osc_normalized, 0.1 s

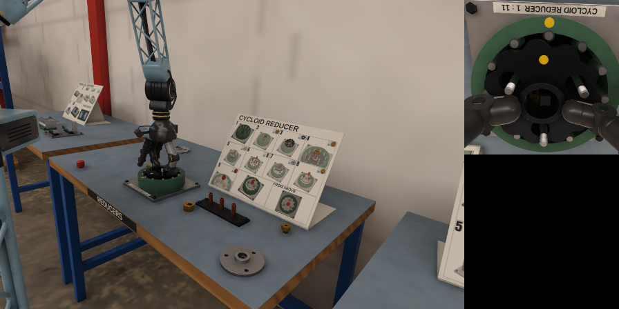R 414 -387 74, -3 -1 -100, 74 67 -2, 38, tips 0 -32 159, 30 103 173, 0 30 161, -30 95 175. Camera -582 -553 432, 95 -8 -29, -7 -100 5

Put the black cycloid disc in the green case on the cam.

[0.001, -0.001, -0.034, 0.000, 0.000, 0.000, 0.69, 0.000, 0.000, 0.000, 0.000, 0.000, 0.000, 0.000, 0.000, 0.000, 0.000, 0.000, 0.000]
